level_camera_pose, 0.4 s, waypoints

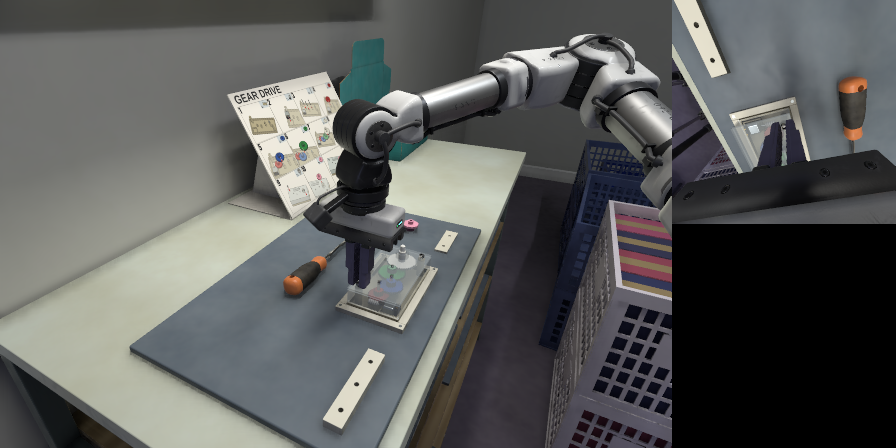R 33 352 495, -1 100 0, -86 -1 52, 8. Camera 418, 0 47 88, 100 0 0
R508588374499600500414499552008

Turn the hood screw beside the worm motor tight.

R508588374499600500418499557000
